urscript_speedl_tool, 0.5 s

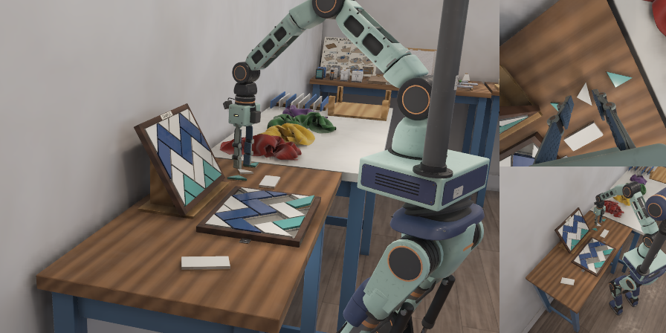R -2 508 1777, 0 100 -1, 53 1 85, 47. Base. Camera 554, 1 29 96, 100 -4 0

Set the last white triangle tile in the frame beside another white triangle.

speedl(in_tool([-0.004, 0.000, 0.030, 0.00, 0.00, 0.00]), a=5)
rq_move(169)
set_base([0.000, 0.000, 0.000])
